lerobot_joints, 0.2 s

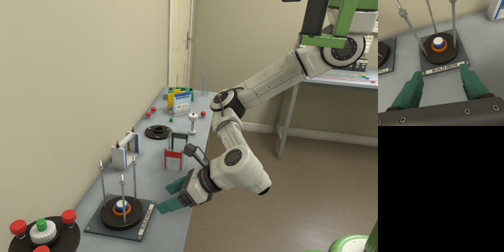R joints -2 54 -107 106 3 -105 -70, 722 381 103, 78 3 -63, 2 -100 -2, 67. Torso joints 547. Base. Camera 546 929 619, 20 -86 -46, -97 -25 5
{"j1.pos": -1.9, "j2.pos": 54.3, "j3.pos": -107.4, "j4.pos": 106.3, "j5.pos": 3.2, "j6.pos": -105.2, "j7.pos": -70.1, "grip.pos": 72, "t1.pos": 547.5, "forward.pos": 0.0, "left.pos": 0.0, "turn_left.pos": 0.0}

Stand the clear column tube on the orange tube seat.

{"j1.pos": 7.3, "j2.pos": 54.4, "j3.pos": -110.5, "j4.pos": 113.8, "j5.pos": 2.7, "j6.pos": -107.1, "j7.pos": -70.3, "grip.pos": 72, "t1.pos": 547.7, "forward.pos": -0.2, "left.pos": 0.1, "turn_left.pos": 0.0}
